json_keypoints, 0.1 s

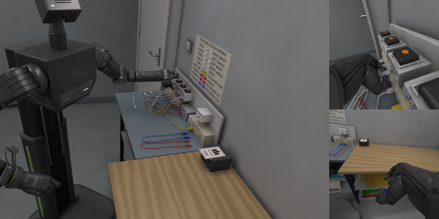R 269 -316 181, -13 51 -85, 97 26 0, 14, tips 14 20 90, 14 58 91, 6 36 62, -8 34 55, -18 33 50. L 268 781 118, 37 38 -85, 72 -69 0, 1, tips 15 -29 90, 15 -48 92, 5 -38 53, -8 -37 47, -18 -36 42. Base. Camera 802 -715 843, -31 81 -49, 91 41 10
{"right": {"points": [285.5, -377.3, 282.8, 252.8, -320.3, 180.9, 286.0, -311.5, 181.0], "thumb": [14.3, 20.1, 90.4], "index": [14.1, 57.9, 91.3], "middle": [5.7, 36.3, 62.0], "ring": [-8.3, 34.3, 55.1], "little": [-18.1, 32.9, 50.3]}, "left": {"points": [224.2, 735.6, 220.3, 275.6, 774.0, 118.4, 260.5, 788.5, 118.4], "thumb": [14.6, -29.0, 89.9], "index": [15.3, -47.6, 91.8], "middle": [5.4, -37.5, 52.6], "ring": [-8.4, -36.6, 46.7], "little": [-18.3, -35.6, 42.1]}, "base": [0.0, 0.0, 0.000]}

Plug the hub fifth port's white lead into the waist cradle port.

{"right": {"points": [285.8, -377.5, 282.5, 253.1, -320.3, 180.8, 286.3, -311.5, 180.9], "thumb": [14.2, 20.2, 90.4], "index": [14.0, 57.8, 91.3], "middle": [5.7, 36.2, 61.3], "ring": [-8.4, 34.3, 54.5], "little": [-17.9, 32.9, 50.4]}, "left": {"points": [225.0, 735.7, 224.3, 276.3, 774.6, 122.6, 261.9, 788.5, 122.6], "thumb": [19.4, -52.8, 72.0], "index": [21.4, -25.5, 74.7], "middle": [5.4, -37.5, 52.7], "ring": [-9.3, -36.7, 46.1], "little": [-18.8, -35.6, 41.8]}}
